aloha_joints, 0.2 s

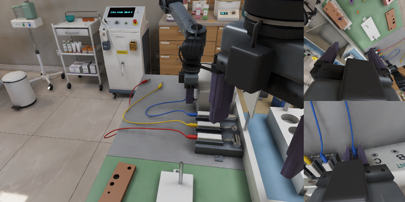R joints -17 28 -71 109 33 -76 78, 85 -66 49, 0 0 -100, -60 -80 0, 23. L joints 120 72 -131 118 -75 3 133, 388 402 359, 0 0 -100, 0 -100 0, 94. Torso joints 706. Base. Camera 584 513 540, -41 -73 -55, -86 51 -4
[2.102, 1.249, -2.287, 2.052, -1.314, 0.049, 2.321, 1.00, -0.289, 0.485, -1.243, 1.909, 0.571, -1.328, 1.365, 0.24, 0.706, 0.000, 0.000, 0.000]

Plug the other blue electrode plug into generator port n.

[2.103, 1.249, -2.287, 2.052, -1.314, 0.049, 2.321, 1.00, -0.295, 0.484, -1.229, 1.910, 0.563, -1.328, 1.362, 0.22, 0.706, 0.000, 0.000, 0.000]
